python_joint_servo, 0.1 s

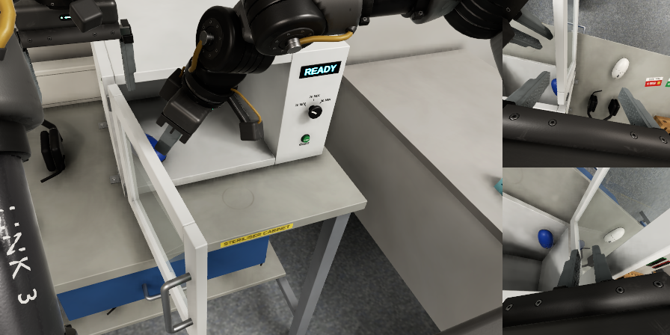R joints 124 -3 -106 87 -52 14 141, 553 116 1046, 31 36 -88, -75 66 0, 20. L joints 137 6 -140 66 -76 59 135, 594 217 1131, 0 0 -100, 0 100 0, 110. Torso joints 634. Camera 73 207 1450, 66 -32 -68, -37 -93 8
right.servo_j([2.169, -0.050, -1.852, 1.526, -0.906, 0.247, 2.456])
right.gripper.move(0.020)
left.servo_j([2.398, 0.113, -2.439, 1.147, -1.333, 1.029, 2.350])
left.gripper.move(0.110)
torso.move(0.634)

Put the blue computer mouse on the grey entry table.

right.servo_j([2.062, 0.015, -1.887, 1.556, -0.788, 0.052, 2.389])
right.gripper.move(0.046)
left.servo_j([2.396, 0.113, -2.438, 1.147, -1.332, 1.028, 2.350])
